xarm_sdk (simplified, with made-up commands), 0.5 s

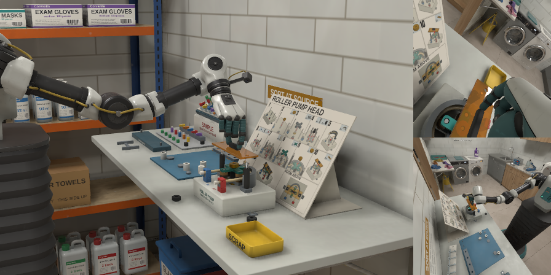R 609 -361 175, 0 0 -100, -2 -100 0, 28, tips 15 17 124, 16 76 125, 7 43 65, -10 41 57, -21 40 52. Base. Camera -99 -1666 554, 42 88 -24, 90 -43 0
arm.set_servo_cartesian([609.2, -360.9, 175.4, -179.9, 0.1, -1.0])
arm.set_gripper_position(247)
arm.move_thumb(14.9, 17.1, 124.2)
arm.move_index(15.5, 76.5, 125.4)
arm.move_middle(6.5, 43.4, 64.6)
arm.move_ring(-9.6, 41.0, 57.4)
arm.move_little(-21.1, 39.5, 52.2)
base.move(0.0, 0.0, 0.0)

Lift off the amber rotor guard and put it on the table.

arm.set_servo_cartesian([591.6, -373.1, 181.3, -179.8, 0.1, 0.5])
arm.set_gripper_position(118)
arm.move_thumb(15.9, 33.7, 121.2)
arm.move_index(16.7, 59.7, 122.3)
arm.move_middle(6.5, 44.4, 62.8)
arm.move_ring(-10.6, 41.9, 56.6)
arm.move_little(-21.5, 41.4, 50.5)
base.move(0.0, 0.1, 0.0)
